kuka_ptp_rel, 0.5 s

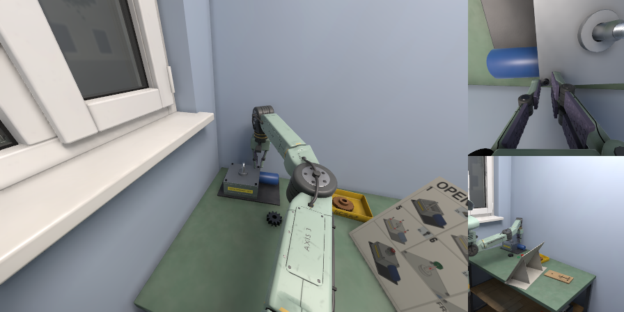R joints 15 101 -84 48 -88 99 -149, 903 107 101, 6 0 -100, -4 100 0, 16. Torso joints 603. Base. Camera 242 27 536, 82 26 -51, 30 -95 0

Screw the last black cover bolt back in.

PTP_REL {A1 0.01, A2 0.00, A3 0.01, A4 0.25, A5 -0.02, A6 -0.13, A7 -13.78}
GRIP(7.5)
